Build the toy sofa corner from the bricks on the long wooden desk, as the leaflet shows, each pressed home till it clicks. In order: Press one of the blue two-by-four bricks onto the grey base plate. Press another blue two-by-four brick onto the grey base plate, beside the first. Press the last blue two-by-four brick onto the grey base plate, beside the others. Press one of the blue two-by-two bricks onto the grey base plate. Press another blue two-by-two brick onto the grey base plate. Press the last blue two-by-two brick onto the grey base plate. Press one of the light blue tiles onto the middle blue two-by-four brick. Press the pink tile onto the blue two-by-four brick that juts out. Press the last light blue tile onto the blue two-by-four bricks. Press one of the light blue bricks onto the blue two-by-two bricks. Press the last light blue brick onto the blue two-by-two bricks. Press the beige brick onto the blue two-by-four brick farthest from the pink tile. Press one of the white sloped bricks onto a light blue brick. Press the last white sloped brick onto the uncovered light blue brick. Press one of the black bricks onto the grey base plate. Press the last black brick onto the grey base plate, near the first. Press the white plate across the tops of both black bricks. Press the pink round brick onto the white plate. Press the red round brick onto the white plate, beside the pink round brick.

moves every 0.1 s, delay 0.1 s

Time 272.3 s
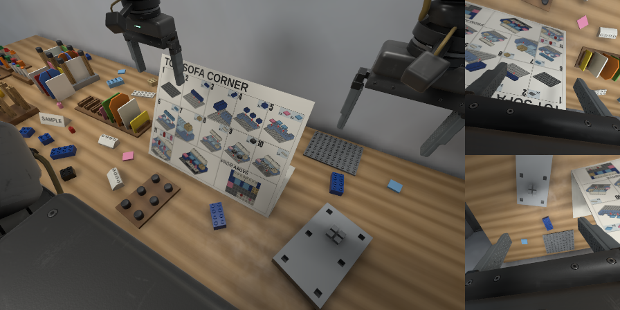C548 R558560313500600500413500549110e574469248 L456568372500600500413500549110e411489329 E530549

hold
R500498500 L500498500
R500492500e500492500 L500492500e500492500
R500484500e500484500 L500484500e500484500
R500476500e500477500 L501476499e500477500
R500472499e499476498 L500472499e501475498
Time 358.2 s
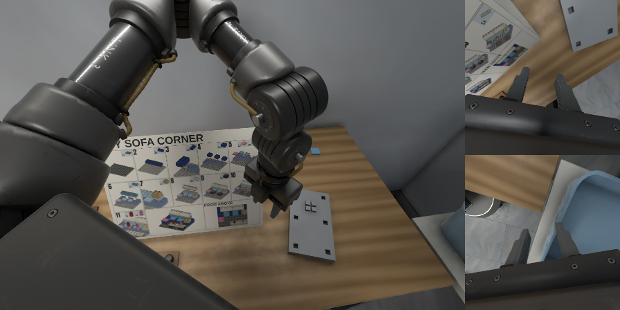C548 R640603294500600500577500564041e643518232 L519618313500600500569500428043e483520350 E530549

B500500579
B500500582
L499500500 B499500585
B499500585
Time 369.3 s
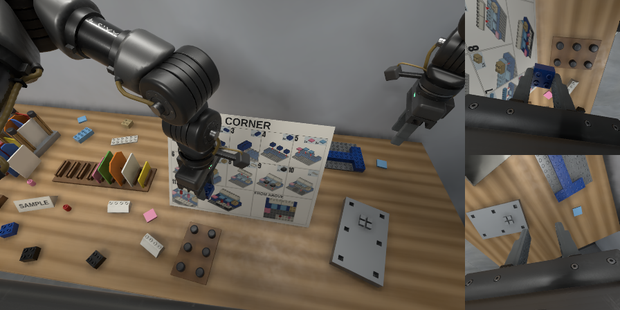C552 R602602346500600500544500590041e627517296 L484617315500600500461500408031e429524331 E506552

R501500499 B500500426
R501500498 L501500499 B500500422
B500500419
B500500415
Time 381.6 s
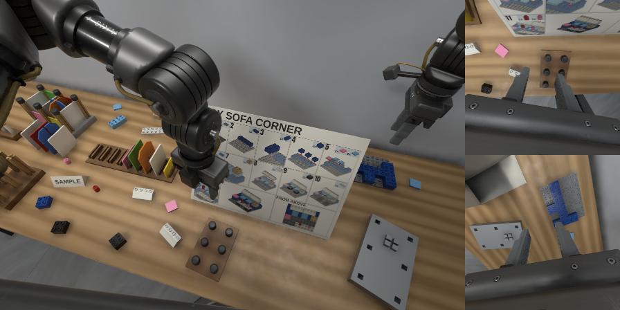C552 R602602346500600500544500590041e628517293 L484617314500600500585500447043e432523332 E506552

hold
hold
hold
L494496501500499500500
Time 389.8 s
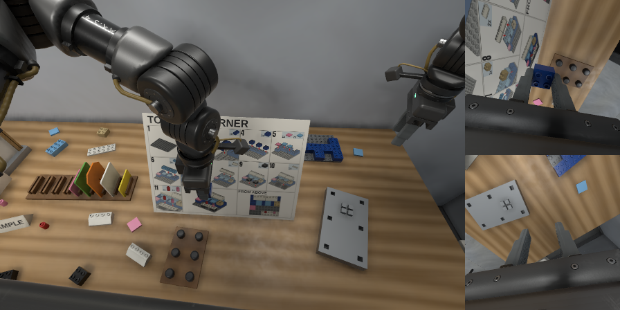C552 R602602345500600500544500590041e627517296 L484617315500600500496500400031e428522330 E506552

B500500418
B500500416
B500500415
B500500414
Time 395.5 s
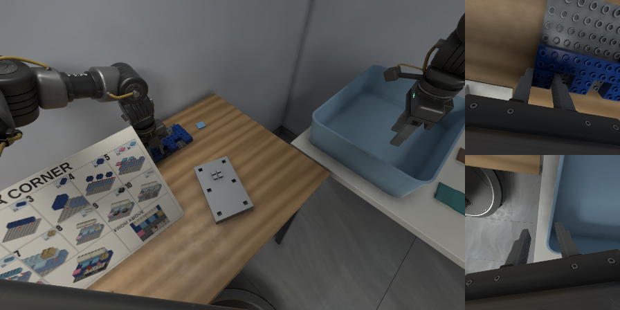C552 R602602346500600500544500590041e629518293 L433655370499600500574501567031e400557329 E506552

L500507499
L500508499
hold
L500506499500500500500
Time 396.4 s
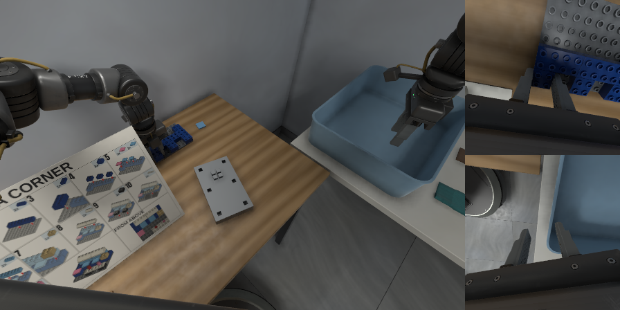C552 R602602346500600500544500590041e629518293 L432656371500600500574500567031e399558329 E506552

hold
L500499500
L500497500
L501488500
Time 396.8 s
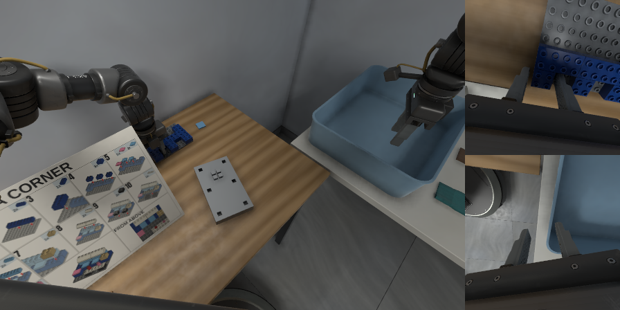C552 R602602346500600500544500590041e629518293 L433656370500600500574500567043e399557328 E506552

L504477500500501500500
L518469498500506500500
L535467496500513500500
L550474494499518500500
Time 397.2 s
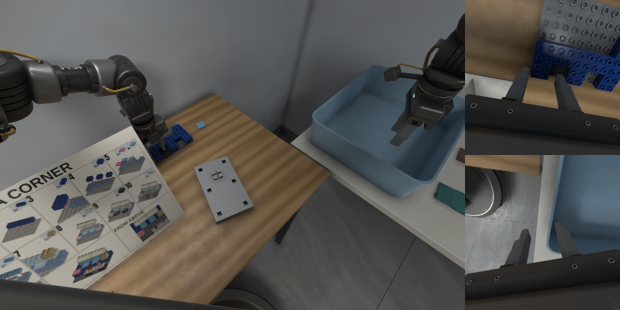C552 R602602346500600500544500590041e629518293 L435648370500600501576500565043e399553328 E506552

L556481493499520500500e536484513
L557486488500521500500
L554487483500522500500
L549488474500522500500
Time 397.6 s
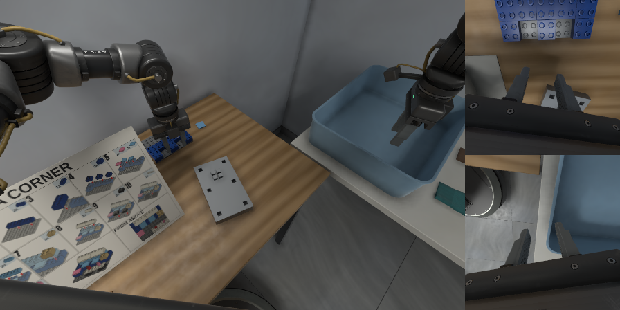C552 R602602346500600500544500590041e628518293 L456639367500600500590500543043e412546333 E506552

L545489466500522500500e528482504
L538490457500522500500e523480502
L532490453500521500500e518484501
L527491453499520500500e515491501
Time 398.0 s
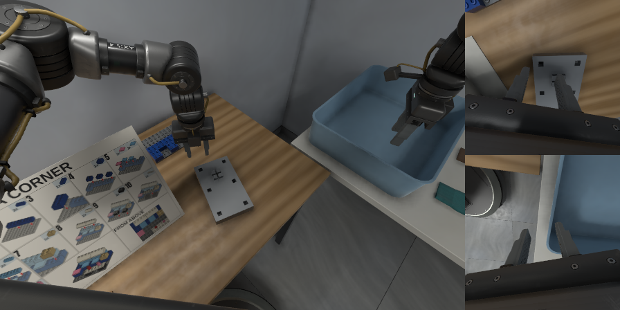C552 R602602346500600500544500590041e629517293 L475635354500600501599500513043e423540335 E506552

L523492456499518500500e516493501
L517494465499514500500e513495501
L511496476500509500500e511496500
L506498488
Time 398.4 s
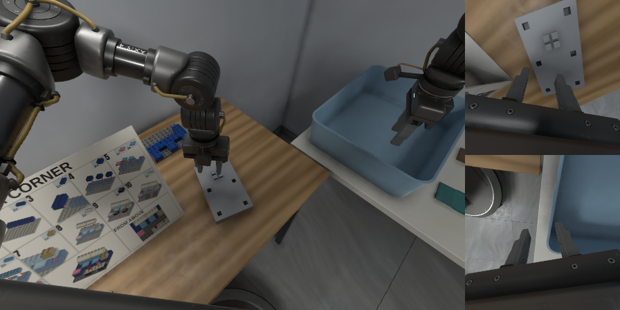C552 R602602346500600500544500590041e629518293 L484632337500600501599500488043e429537335 E506552

L502500496
hold
hold
hold
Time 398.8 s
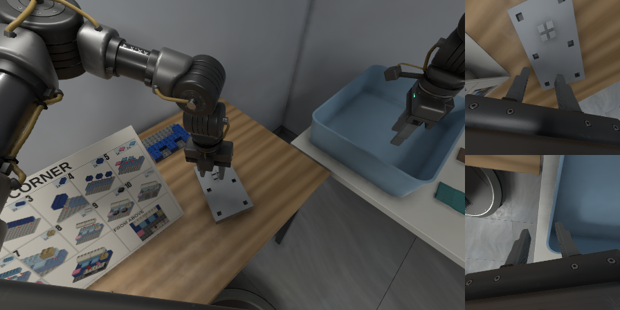C552 R602602346500600500544500590041e629517293 L486631334500600501599500485043e431536335 E506552

B500500496
B500500486
B500500470
R502500499 L502500499500501500500 B500500454
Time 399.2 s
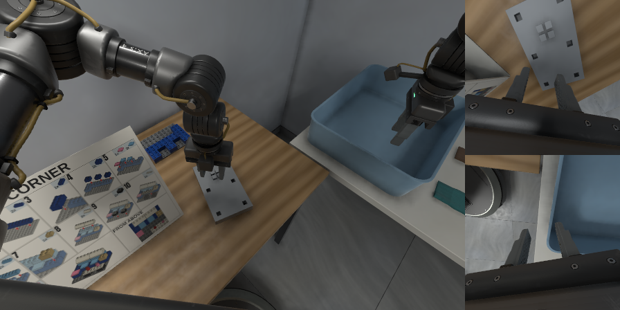C552 R602602346500600500544500590041e629517293 L486631334500600501599500485043e431536335 E506552

B500500441
R503500498 B500500432
L501499500 B500500426
B500500424
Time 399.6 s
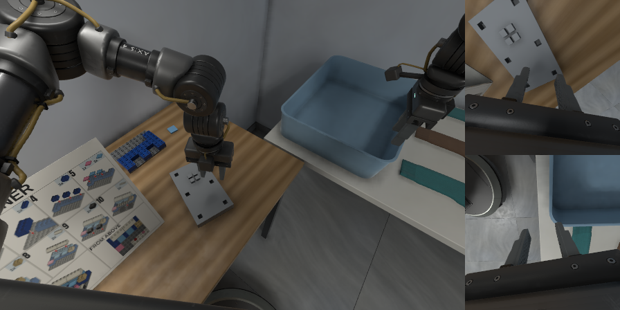C552 R602602346500600500544501590041e629517293 L486631334500600501599500484043e431536335 E506552

B500500426
B500500432
B500500442
B500500454
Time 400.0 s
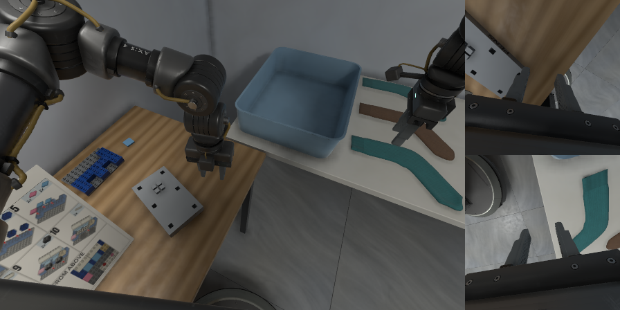C552 R602602345500600500544500590041e629517293 L486631334500600501599500484043e431536335 E506552

B500500469
R498500501 L498500500 B500500485
R497500502 L497500500 B495500497
B486500501
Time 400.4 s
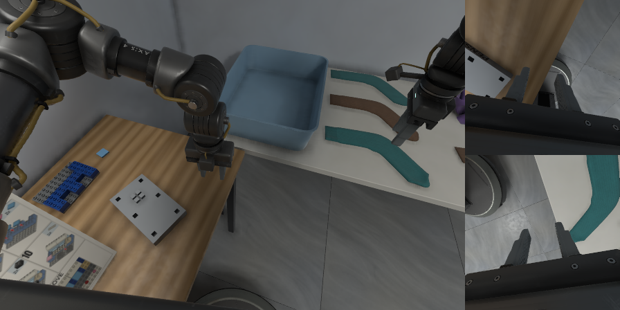C552 R602602346499600500544500590041e629517293 L486631334500600501599501484043e431536335 E506552

B474500501
L500498496 B463500500
B452500500
B443500500
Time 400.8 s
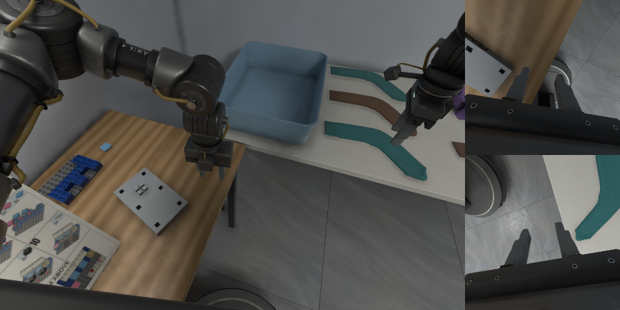C552 R602602346500600499544501590041e629517292 L486631334500600500599500484043e431536334 E506552

B436500500
B433500500
B430500500
B431500499
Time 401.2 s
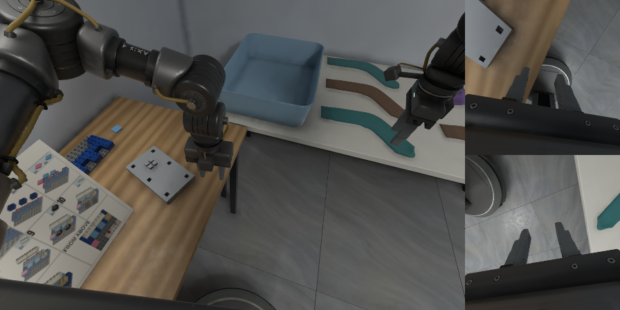C552 R602602346500600500544501590041e629517293 L486631334500600500599500484043e431536335 E506552

B434500499
B440500499
B446500500
B454500500
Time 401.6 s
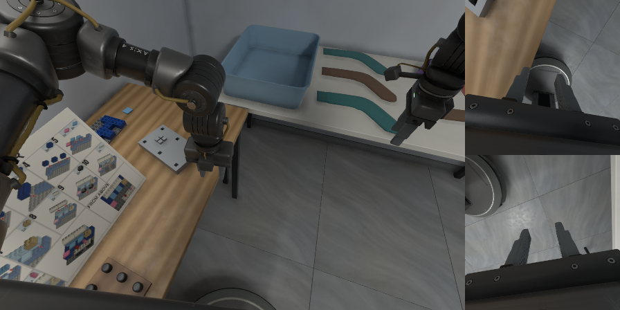C552 R602602346500600500544500590041e629518294 L486631335500600501599500484043e431536336 E506552

B465500500
B477500500
B489500500
R500502503 B497500505
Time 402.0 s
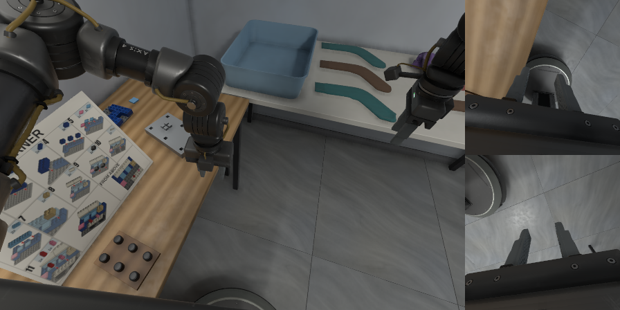C551 R602602346500600500544500590041e629518294 L486631335500600501599500484043e431536337 E506552

B501500516
B501500530
R498498500 L498500499 B500500543
R497498500 L497500499 B499500555
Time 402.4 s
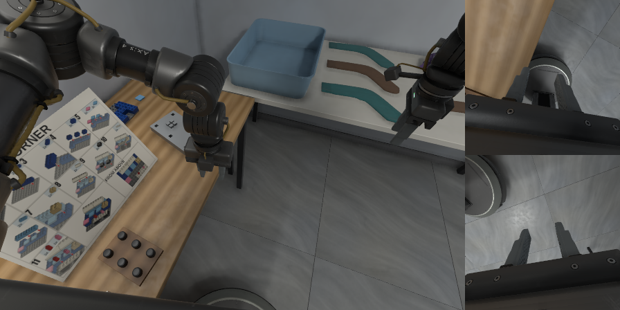C552 R602602346499600500544501590041e628517293 L486631334500600500599501484043e430536335 E506552

B500500565
R498500501 L498500500 B500500572
B500500577
L499500500500499500500 B500500579
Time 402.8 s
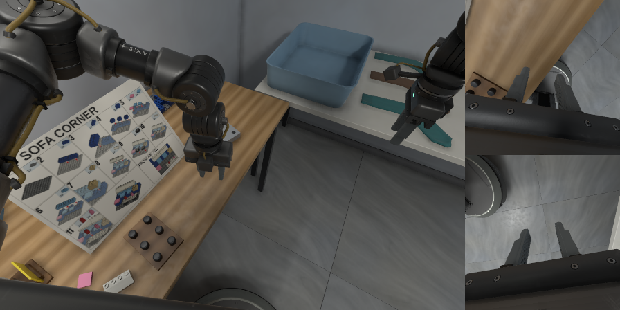C552 R602602346500600500544500590041e628517293 L485631334500600501599500484043e430536335 E506552

B500500579
B500500578
B500500573
B500500566
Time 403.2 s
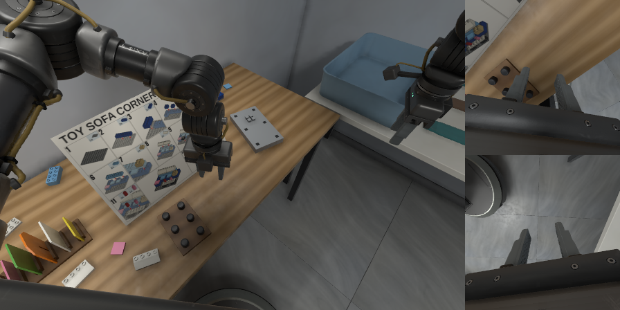C552 R602602346500600500544500590041e628517293 L485631334500600501599500485043e431536335 E506552

B500500557
L501499499 B500500547
R501500498 B500500535
B500500521
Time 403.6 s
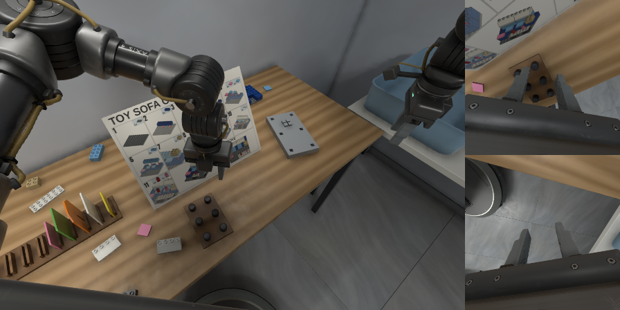C552 R602602346500600500544500590041e628517293 L485631334500600501599500485043e431536335 E506552

R502500499 L502500500
R503500499 L503500500500501500500
R502500499
hold
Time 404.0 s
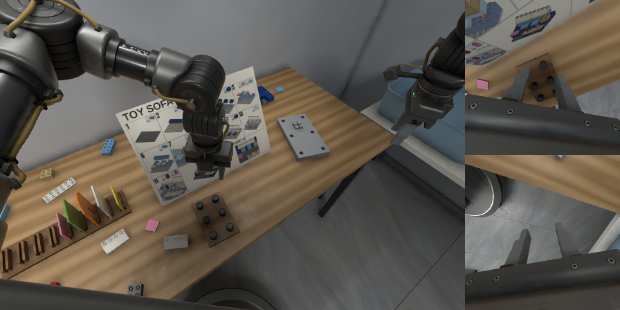C552 R602602346500600500544500590041e629517293 L486631334500600501599500484043e431536335 E506552

hold
hold
E510500
E530500
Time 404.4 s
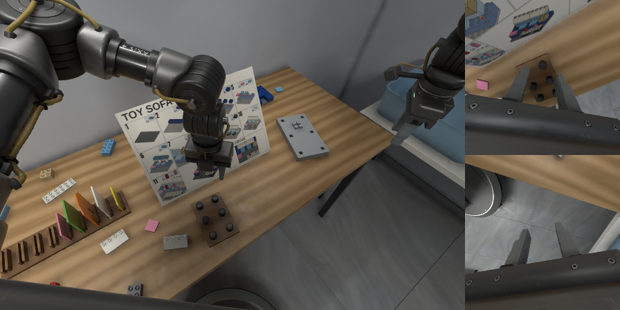C552 R602602346500600500544500590041e629517293 L486631334500600501599500484043e431536335 E506552

E548500
E550500
hold
hold
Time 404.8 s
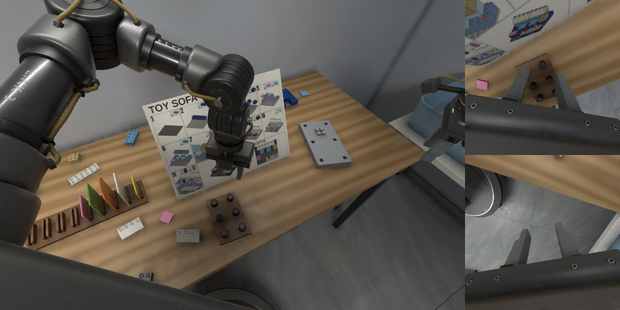C552 R618602330500600500557500582041e636517274 L501631335500600501595500470043e447536344 E514552

hold
hold
hold
hold
hold
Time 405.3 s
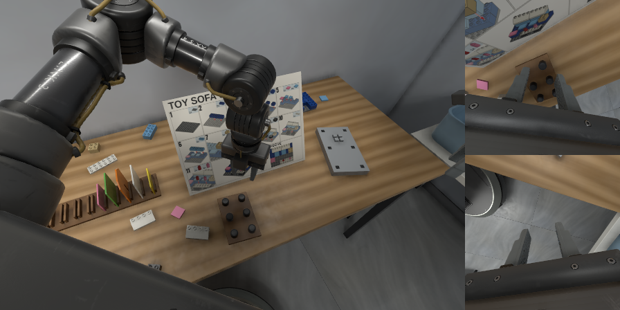C552 R624602322500600500562500578041e639517265 L508631335500600501593500464043e454536347 E518552

L500489500
L497477500
L483466503e478467497
L465463505501501499505e463459494
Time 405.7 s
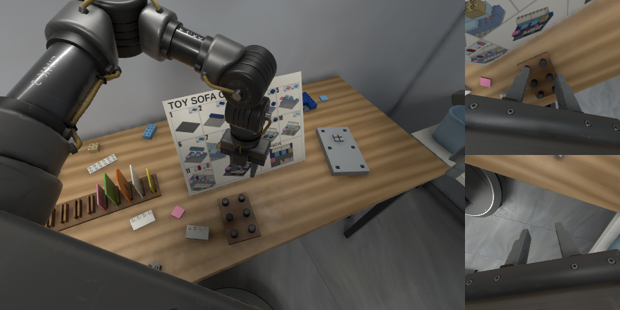C552 R624602322500600500562500578041e639517265 L507625335500600501593500464043e453533347 E518552

L448470508502501499500e446467494
L437481510502501499500e435482494
L432492511502501500500
L432496512502501499500
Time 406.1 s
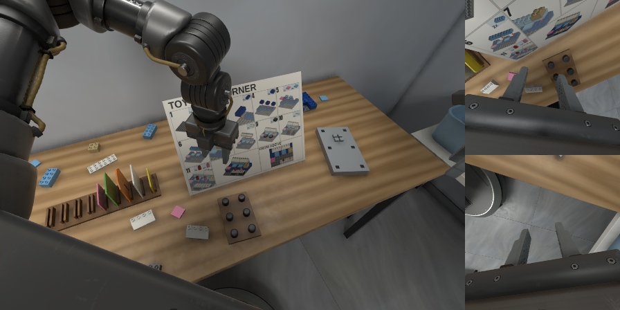C552 R624602322500600500562500578041e639518265 L485615338502600503593500463048e433521345 E518552

L432499511
L431499511502501500500
L431500510502501500500e428508470
L431501511502501499500e432512464
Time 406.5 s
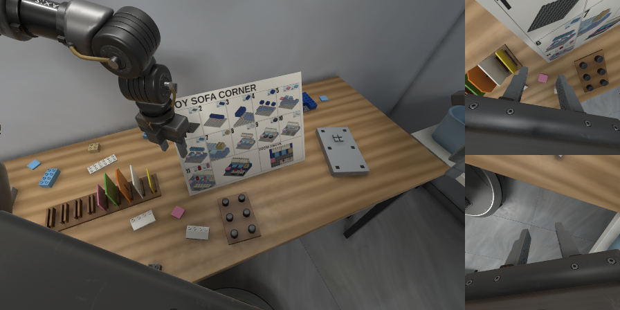C552 R624602322500600500562500578041e639518265 L458614343503600506592500461048e403523338 E518552

L432503511502501499500e436516460
L432504511503501500500
L431506511503501500500
L433508511502501500500
